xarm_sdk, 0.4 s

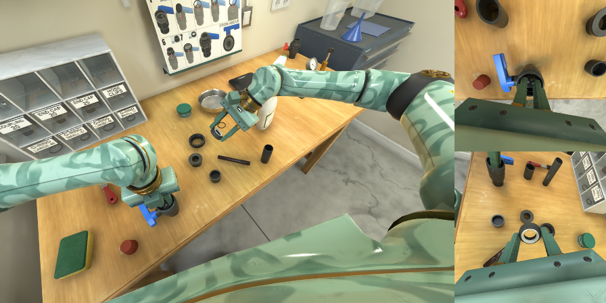R 483 -104 136, 4 68 -73, 81 41 42, 44. L 329 97 82, 0 0 -100, 8 -100 0, 13. Base. Head -17 54. Camera 129 -22 532, 56 -17 -81, -30 -96 0
right.set_servo_cartesian([482.5, -103.7, 136.0, 150.0, -32.0, 134.1])
right.set_gripper_position(337)
left.set_servo_cartesian([328.9, 96.7, 81.8, -179.8, 0.0, 4.9])
left.set_gripper_position(103)
base.move(0.0, 0.0, 0.0)
head.move(-17.2, 54.4)

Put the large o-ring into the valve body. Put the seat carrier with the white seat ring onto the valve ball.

right.set_servo_cartesian([484.8, -76.1, 177.9, 159.5, -50.6, 116.5])
right.set_gripper_position(321)
left.set_servo_cartesian([334.1, 101.7, 139.9, -190.7, 1.5, 9.2])
left.set_gripper_position(195)
